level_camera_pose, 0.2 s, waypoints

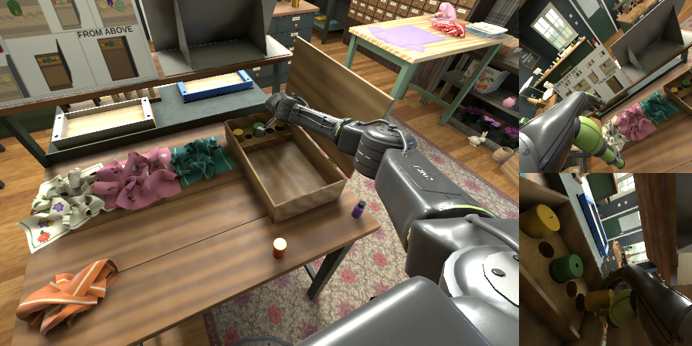R 81 515 745, 33 81 49, -54 -26 80, 32, tips 15 22 124, 24 67 125, 6 71 125, -10 43 56, -22 42 51. L -269 50 378, 0 100 0, 42 0 -91, 96, tips 15 12 123, 21 -106 124, 4 -106 125, -13 -107 122, -28 -104 102. Base. Head -25 48. Camera 608, 1 74 67, 100 -1 0
R520629436533581549446474580032t500500500i500500500m500500500r500500500l500500500 L433513344500600500542500409096t500500500i500500500m500500500r500500500l500500500 B500500500 E500500

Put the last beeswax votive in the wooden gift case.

R520630436533581549446474580017t500515497i499493498m500493498 E501500
